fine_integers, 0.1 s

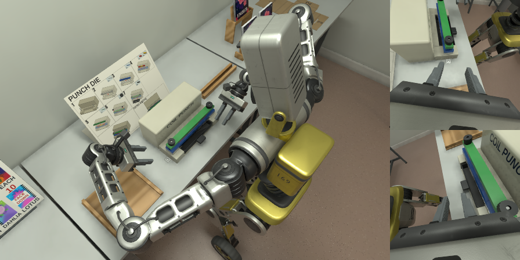R 279 -45 936, -1 76 -65, 100 -3 -5, 29. L 368 292 972, -22 -70 -68, -95 30 0, 51. Base. Camera -95 520 1863, 38 -41 -83, -74 -68 0
27929,-4525,93587,-17444,-16580,-7519,2934,36835,29209,97236,14229,-19381,6166,5101,0,0,0

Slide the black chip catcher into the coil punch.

29960,-7505,95499,-17677,-16693,-7744,3834,36827,29223,97228,14229,-19382,6169,5101,-1,-1,-2
